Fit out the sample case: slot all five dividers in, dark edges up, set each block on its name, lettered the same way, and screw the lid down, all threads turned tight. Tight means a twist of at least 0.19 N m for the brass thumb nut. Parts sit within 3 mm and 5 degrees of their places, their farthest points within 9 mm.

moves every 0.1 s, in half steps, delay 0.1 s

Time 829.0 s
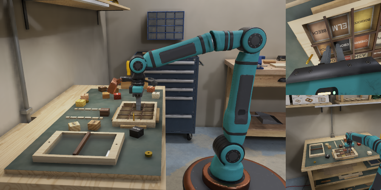C516 R491601545500600500489500401018

R502460500
R499440504
R490428512500498500500
R473442536500496500500
R453466559500492500500
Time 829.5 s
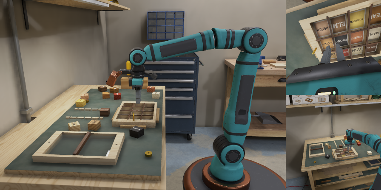C516 R490591546500600500489500401018

R434488583500490500500
R424496596500488500540
R419498603500488500500
R418498605500488500500
R418498605500488500500
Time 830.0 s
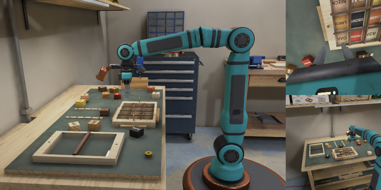C516 R473588567500600499498499400058

R418498605502488500500
R418498605502488502500
R418500605502488502500
R418504605500488502500
R419508603500490500500
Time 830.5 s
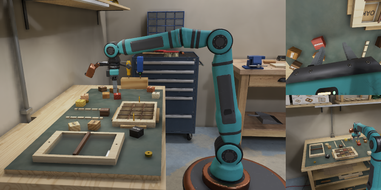C516 R455589590500600500507500400058

R427514593500490500500
R438516576502492500500
R460514551502494502500
R479508527
hold
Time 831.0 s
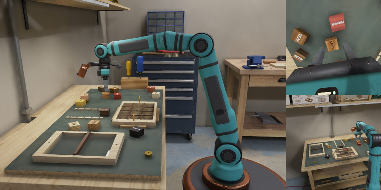C516 R442592606500600500513500401058

hold
hold
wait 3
R501496496
hold
hold
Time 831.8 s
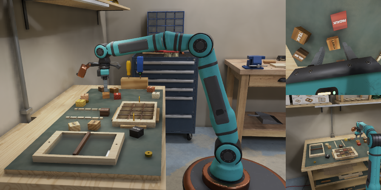C516 R442592606500600500513500401058

hold
R502508498
R502520498
R502528498
R502528500
R502522500
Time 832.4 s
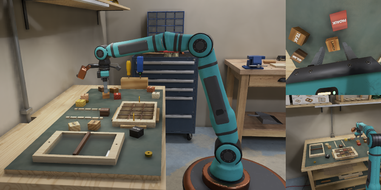C516 R442595606500600500513500401058

R502516500
hold
R502500498
hold
R502496498500500500481
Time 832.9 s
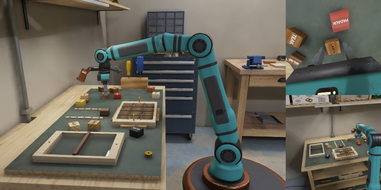C516 R442599606500600500513500401058

hold
hold
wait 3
R502482500
R504464497
R505434495500502500500
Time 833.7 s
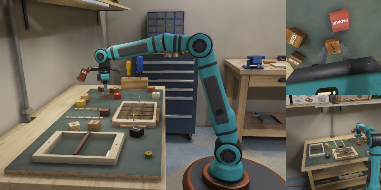C516 R442598606500600500513500401041

R510414490500508500500
R525398472500526500500
R547396451500546500500
R568412426500568500500
R582434411500582500500
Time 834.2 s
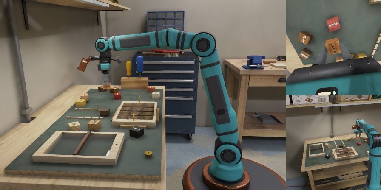C516 R445581602500600500500500400041

R588464404500590500500
R590482402500592500500
R590494402500594500500
R590498402500594500500
R590506404500594498500
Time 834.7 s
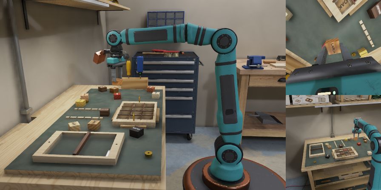C516 R464573582499600500438500421041

R590514404500592498500
R588528404500592498500
R587536406500590500500
R577544419500578500500
R562546436498562500500
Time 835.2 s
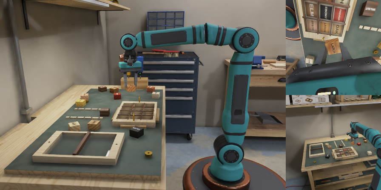C516 R483577561500600500402500481041

R538546459498540500500
R520540479
R507528492500508498500
R502516500
R502506500
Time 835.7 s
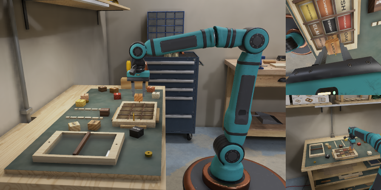C516 R491587552500600500401500511041

hold
R502498500
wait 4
R502498502
hold
hold
hold
R502506500
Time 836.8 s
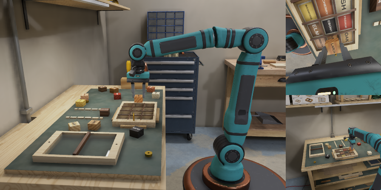C516 R491588552500600500401500511041

R502514500
R502526500
R502534500
R502536500
R502534500
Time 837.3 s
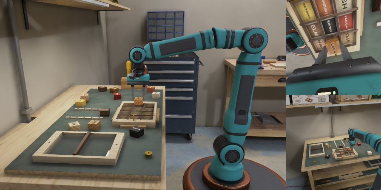C516 R491592552500600500401500511041

R502524500
R502514500
R502506500
R502502500500500500504
hold
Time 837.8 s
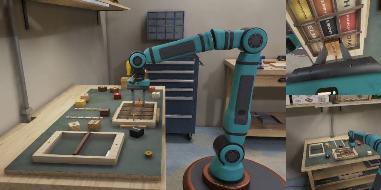C516 R491597552500600500401500511043

hold
hold
R502482502
R501462504
R493436514500498502500
R483424528500496502500
